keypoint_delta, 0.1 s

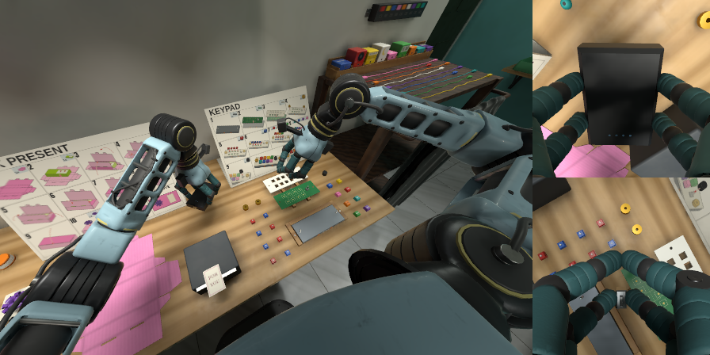R 55 346 330, -44 90 1, 1 0 100, 0, tips 19 -6 130, 19 7 130, -19 10 131, -19 -11 131. L -195 440 319, 0 100 1, 95 1 -30, 51, tips 19 33 130, 19 -35 131, -19 -35 131, -19 33 131. Base. Head -29 49. Camera 565, 0 75 66, 100 0 0

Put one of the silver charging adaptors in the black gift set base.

R500500500500499501500499501t500502499i500497498m500494497r500507497 L499491500487500504515501495t500473492i500541485m500541485r500461484 B500500500
